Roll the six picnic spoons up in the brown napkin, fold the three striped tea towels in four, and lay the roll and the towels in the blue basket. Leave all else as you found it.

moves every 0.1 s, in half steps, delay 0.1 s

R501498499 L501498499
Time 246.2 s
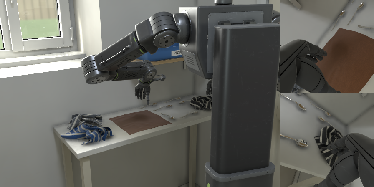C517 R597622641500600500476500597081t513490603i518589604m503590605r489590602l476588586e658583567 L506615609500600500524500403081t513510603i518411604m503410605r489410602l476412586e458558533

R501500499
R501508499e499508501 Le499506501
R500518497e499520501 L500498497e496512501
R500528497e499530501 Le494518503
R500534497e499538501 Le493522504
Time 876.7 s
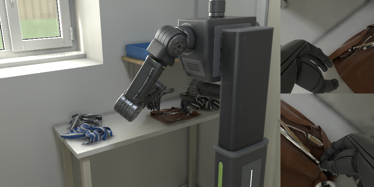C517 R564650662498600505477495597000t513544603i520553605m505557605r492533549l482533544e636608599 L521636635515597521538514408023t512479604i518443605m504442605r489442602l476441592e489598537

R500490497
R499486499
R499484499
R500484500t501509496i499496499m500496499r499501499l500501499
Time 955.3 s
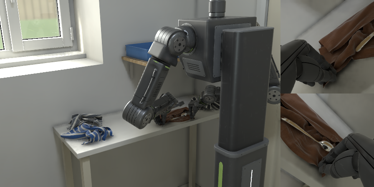C517 R570650640492599514451484586000t513536605i517541605m505542607r492534553l483533548e655602586 L528650622508598519547514413000t512466606i518460605m503460606r489461602l476460592e497603528

Rr500500498l500500498 Lt504474489i498512494
Rr500500498
Ri496492496m498486492r500500498l500501498 Lt504477490m500509495
Rt502523490i496493497r500500498
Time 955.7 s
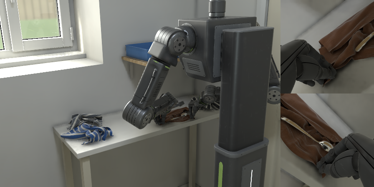C517 R570650640492599514451484586000t513536605i521537604m506542607r492533551l482533545e655602586 L528650622508598520547514413000t511462605i518460605m504459607r489461602l476460592e497603528

Rr500501498
Rl500501499
hold
Rr500501499l500501499
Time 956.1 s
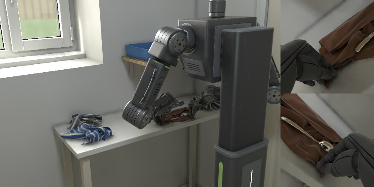C517 R570650640492599514451484586000t512538604i521537604m505542607r492534548l482534544e655602586 L528650622508598520547514413000t509460604i517461604m501459607r489461602l476460592e497603528

hold
hold
R500492500r499501499 L502494493
R501486501 L503488489
R501480504 L502482484
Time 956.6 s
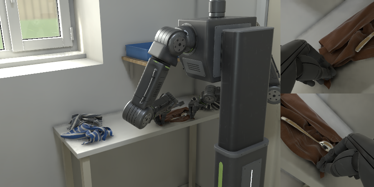C517 R570650640492599514451484586000t512538604i521537604m505542607r492535547l482535543e655602586 L528650622508598519547514413000t509459604i517461604m501459607r489461602l476460592e497603528

R501478504r500501500 L503478483
R501478504 L503478483
R503480503 L503480483
R501486501 L502486487
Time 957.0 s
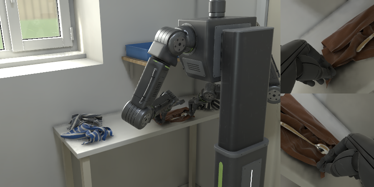C517 R570647641492599514451484586000t512538604i521537604m505542607r491536547l482535543e656602587 L529647620508598520547514413000t509459604i517461604m501459607r489461602l476460592e496602526

hold
hold
hold
R501498499
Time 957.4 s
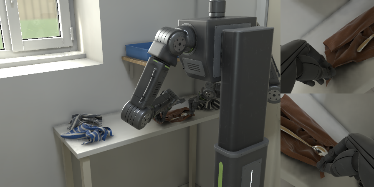C517 R570645641492599514451484586000t512538604i521537604m505542607r491536547l482535543e656602588 L529645618508598519547514413000t509459604i517461604m501459607r489461602l476460592e496602525

R501494501 L499494499
R501490504499500499500 L497490497500500503500
R500488506 L496488496
R500486506 L496488496
R501486504 L494486497
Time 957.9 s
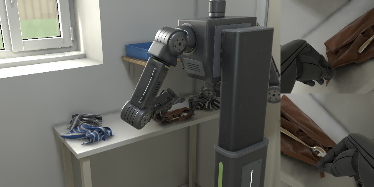C517 R570644642492599513451485586000t512538604i521537604m505542607r491536547l482535543e656602589 L529644618507598519546514413000t509459604i517461604m501459607r489461602l476460592e495602525

R501486504 L494486497
R501486504 L496486498e489494503
R500486506 L497486497
R500486506 L497486497
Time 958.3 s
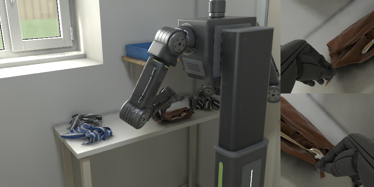C517 R570642643492599513451485586000t512538604i521537604m505542607r491536547l482535543e656602590 L528642618507598519546514413000t509459604i517461604m501459607r489461602l476460592e494601524

R500488506 L496486498
R498488507 L496486501
R498488507 L496488501
R497488508 L497488503
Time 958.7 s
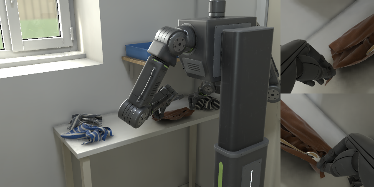C517 R570640644492599513451485586000t512538604i521537604m505542607r491536547l482535543e656602591 L527639618507598519546514413000t509459604i517461604m501459607r489461602l476460592e493600525

R497488508 L497488503
R497490508 L497488506
R497490508 L497488506
R497490508 L497488506
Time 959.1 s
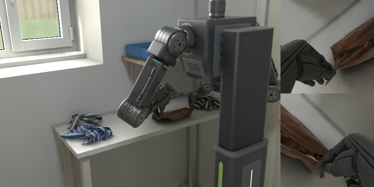C517 R569638646493599513451485586000t512538604i521537604m505542607r491536547l482535543e655602593 L526638618507598519546514413000t509459604i517461604m501459607r489461602l476460592e492600526

R497488508 L497488506
R497488508 L498488507
R497490508 L498488507
R497490508 L497490506
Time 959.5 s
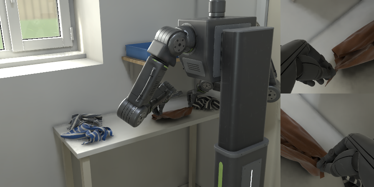C517 R569636647493599513451485586000t512538604i521537604m505542607r491536547l482535543e654602594 L526636620507598519546514413000t509459604i517461604m501459607r489461602l476460592e492600527

R498492507 L497490506
hold
R501496501
Re503498509
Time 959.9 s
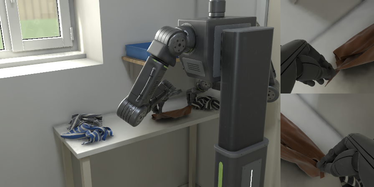C517 R568635649493599513451485586000t512538604i521537604m505542607r491536547l482535543e653603596 L525634621507598519546514413000t509459604i517461604m501459607r489461602l476460592e492600528

hold
hold
hold
hold
